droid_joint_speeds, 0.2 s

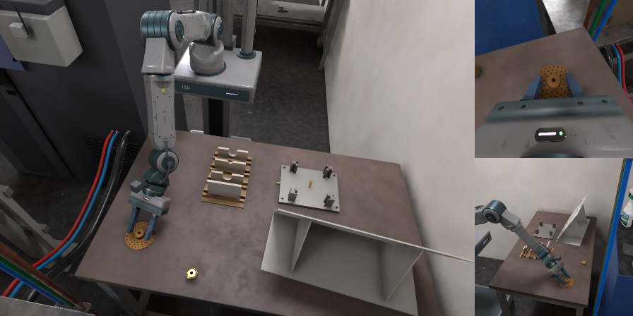R joints 5 62 10 86 -137 22 -39, 799 -24 842, 74 -17 -65, -22 -98 0, 48. Torso joints 561. Base. Camera 1125 284 1624, -65 -7 -76, -17 98 5

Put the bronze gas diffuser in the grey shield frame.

[0.00, 0.01, 0.00, -0.01, 0.01, 0.00, 0.00, 0.56, 0.000, 0.000, 0.000, 0.00]
